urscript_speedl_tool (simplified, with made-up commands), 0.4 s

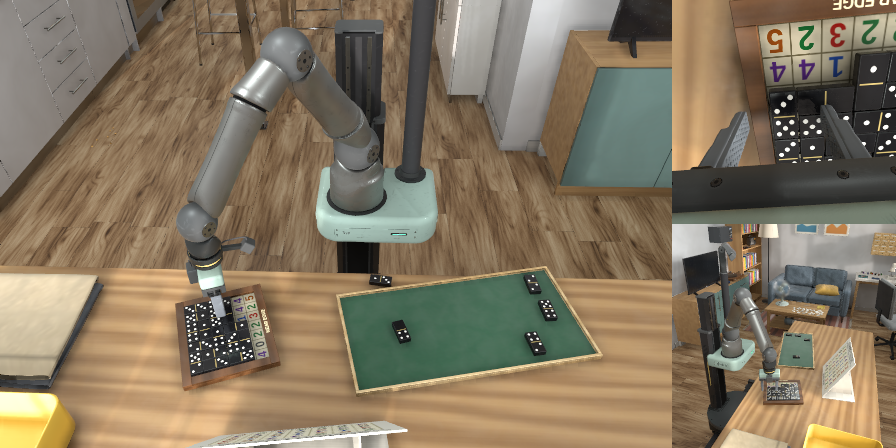R -281 874 746, 0 100 0, 29 0 -96, 67. Base. Camera 912, -2 66 75, 100 3 0

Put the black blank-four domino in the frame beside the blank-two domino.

speedl(in_tool([0.047, 0.026, -0.064, 0.00, 0.00, 0.00]), a=5)
rq_move(100)
set_base([0.000, 0.000, 0.000])
